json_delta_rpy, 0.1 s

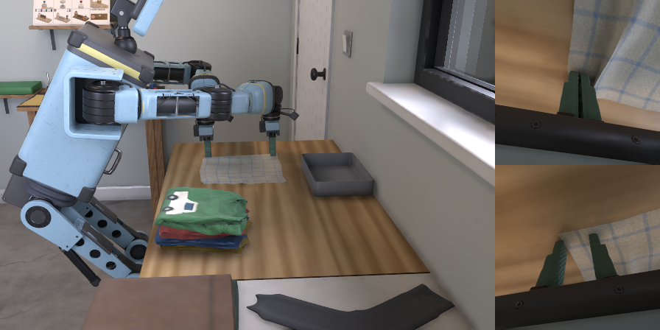R 617 56 16, 4 -4 -100, -15 -99 3, 30. L 381 63 14, 4 0 -100, -13 -99 -1, 2. Base. Camera 229 -1565 602, 17 92 -36, 98 -18 0

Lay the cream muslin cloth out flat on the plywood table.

{"left": {"grip": 0.03}}
